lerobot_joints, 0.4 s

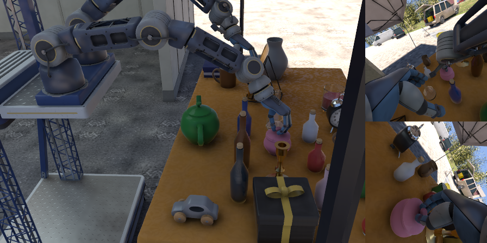R joints 6 76 7 46 129 -31 -127, 947 -231 89, -3 -13 -99, 92 -40 3, 11, tips 14 27 104, 18 51 105, 3 51 105, -11 46 102. L joints 2 48 16 82 -135 -22 139, 833 -59 237, -12 -40 -91, -96 29 0, 66, tips 13 0 104, 18 -78 105, 3 -78 105, -10 -79 103. Torso joints 561. Camera 782 -1201 699, -13 85 -51, 99 11 -7
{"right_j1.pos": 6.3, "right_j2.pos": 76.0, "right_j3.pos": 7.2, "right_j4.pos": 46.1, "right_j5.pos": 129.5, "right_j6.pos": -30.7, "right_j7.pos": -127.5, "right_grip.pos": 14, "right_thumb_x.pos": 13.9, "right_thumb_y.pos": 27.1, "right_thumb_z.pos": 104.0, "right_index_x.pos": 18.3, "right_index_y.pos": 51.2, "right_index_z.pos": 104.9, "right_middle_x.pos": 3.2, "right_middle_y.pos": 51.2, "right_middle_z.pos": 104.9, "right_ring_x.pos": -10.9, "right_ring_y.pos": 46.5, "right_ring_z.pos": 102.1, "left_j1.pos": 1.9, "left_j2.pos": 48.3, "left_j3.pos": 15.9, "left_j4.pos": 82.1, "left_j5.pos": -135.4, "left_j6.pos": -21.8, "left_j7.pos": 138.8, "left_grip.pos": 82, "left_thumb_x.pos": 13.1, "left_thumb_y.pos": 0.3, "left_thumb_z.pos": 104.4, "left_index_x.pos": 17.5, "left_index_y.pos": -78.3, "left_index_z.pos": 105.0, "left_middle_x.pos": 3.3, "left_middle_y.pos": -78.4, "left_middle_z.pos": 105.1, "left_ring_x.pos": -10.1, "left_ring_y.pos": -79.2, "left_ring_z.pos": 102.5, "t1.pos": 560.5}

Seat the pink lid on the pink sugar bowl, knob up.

{"right_j1.pos": 6.3, "right_j2.pos": 76.1, "right_j3.pos": 7.1, "right_j4.pos": 46.2, "right_j5.pos": 129.4, "right_j6.pos": -30.5, "right_j7.pos": -127.3, "right_grip.pos": 0, "right_thumb_x.pos": 14.8, "right_thumb_y.pos": 37.2, "right_thumb_z.pos": 101.0, "right_index_x.pos": 17.8, "right_index_y.pos": 45.7, "right_index_z.pos": 103.2, "right_middle_x.pos": 3.5, "right_middle_y.pos": 46.7, "right_middle_z.pos": 103.1, "right_ring_x.pos": -10.9, "right_ring_y.pos": 46.4, "right_ring_z.pos": 102.1, "left_j1.pos": 1.9, "left_j2.pos": 48.4, "left_j3.pos": 15.9, "left_j4.pos": 82.1, "left_j5.pos": -135.4, "left_j6.pos": -21.8, "left_j7.pos": 138.8, "left_grip.pos": 82, "left_thumb_x.pos": 12.9, "left_thumb_y.pos": 0.1, "left_thumb_z.pos": 104.4, "left_index_x.pos": 17.5, "left_index_y.pos": -78.9, "left_index_z.pos": 105.7, "left_middle_x.pos": 3.3, "left_middle_y.pos": -78.0, "left_middle_z.pos": 105.2, "left_ring_x.pos": -10.0, "left_ring_y.pos": -78.7, "left_ring_z.pos": 102.2, "t1.pos": 560.5}
